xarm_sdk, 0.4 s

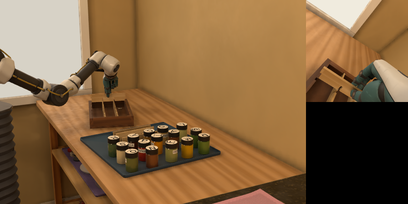R 687 -191 99, 10 11 -99, 69 71 15, 1, tips 15 40 124, 21 56 126, 4 57 126, -10 40 66, -21 39 60. Base. Camera -860 -1678 637, 76 59 -26, 61 -79 -1
arm.set_servo_cartesian([687.4, -190.9, 99.3, 171.4, 0.0, 136.0])
arm.set_gripper_position(7)
arm.move_thumb(14.9, 40.3, 124.0)
arm.move_index(21.4, 55.6, 126.3)
arm.move_middle(3.9, 56.6, 126.3)
arm.move_ring(-9.9, 40.0, 65.9)
arm.move_little(-20.9, 39.2, 59.7)
base.move(0.0, 0.0, 0.0)

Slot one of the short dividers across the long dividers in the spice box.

arm.set_servo_cartesian([685.8, -192.8, 92.7, 168.9, 0.2, 135.0])
arm.set_gripper_position(3)
arm.move_thumb(15.8, 51.0, 120.1)
arm.move_index(20.9, 49.7, 124.3)
arm.move_middle(3.8, 53.9, 124.8)
arm.move_ring(-10.8, 40.2, 66.1)
arm.move_little(-21.3, 39.2, 59.7)
base.move(0.1, 0.0, 0.0)
